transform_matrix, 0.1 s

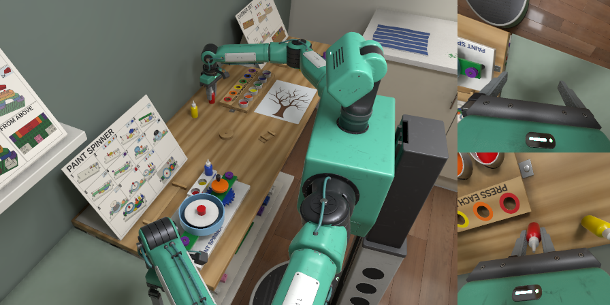R 649 -546 39, 0 0 -100, 24 97 0, 28. L 415 413 137, 0 0 -100, 0 100 0, 110. Base. Camera 117 827 1050, 23 -69 -68, -95 -31 0
right matrix: -0.970 0.242 0.003 0.649 0.242 0.970 0.004 -0.546 -0.002 0.005 -1.000 0.039; gripper: 0.028
left matrix: -1.000 0.001 -0.002 0.415 0.001 1.000 0.003 0.413 0.002 0.003 -1.000 0.137; gripper: 0.110
base: 0.000 0.000 0.000

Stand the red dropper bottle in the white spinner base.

right matrix: -0.970 0.242 0.003 0.649 0.242 0.970 0.004 -0.546 -0.002 0.004 -1.000 0.051; gripper: 0.022
